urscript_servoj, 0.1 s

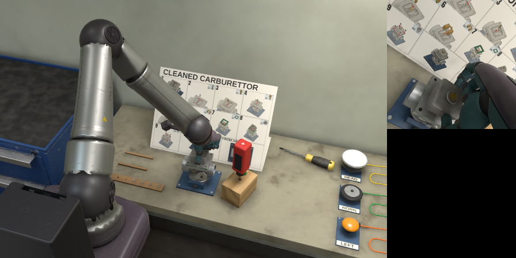R joints -15 55 -44 114 -60 -42 65, 518 -120 122, -2 1 -100, 100 -1 -2, 31, tips 15 15 110, 16 77 108, 6 45 63, -10 43 56, -22 41 51. Torso joints 808. Base. Camera -445 -399 1097, 72 23 -65, 30 -95 0
servoj([-0.2626, 0.9640, -0.7683, 1.9946, -1.0447, -0.7349, 1.1371])
rq_move(173)
set_thumb([0.015, 0.015, 0.110])
set_index([0.016, 0.077, 0.108])
set_middle([0.006, 0.045, 0.063])
set_ring([-0.010, 0.043, 0.056])
set_little([-0.022, 0.041, 0.051])
set_torso([0.808])
set_base([0.000, 0.000, 0.0000])

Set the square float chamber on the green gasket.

servoj([-0.2614, 0.9680, -0.7666, 1.9924, -1.0399, -0.7357, 1.1341])
rq_move(210)
set_thumb([0.015, 0.016, 0.111])
set_index([0.016, 0.076, 0.108])
set_little([-0.021, 0.041, 0.051])
set_base([0.000, 0.000, -0.0005])
